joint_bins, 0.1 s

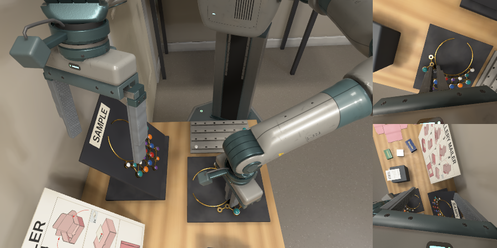R joints 102 0 -67 41 71 -103 38, 808 -31 352, 25 0 -97, 0 -100 0, 128. L joints 98 28 -117 82 100 -68 10, 692 196 20, 0 0 -100, -65 -76 0, 11. Torso joints 707. Base. Camera 961 211 697, -55 -28 -79, -40 91 -5

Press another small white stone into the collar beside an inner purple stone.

128 128 128 127 128 128 128 255 127 128 128 127 128 128 128 1 128 128 128 128
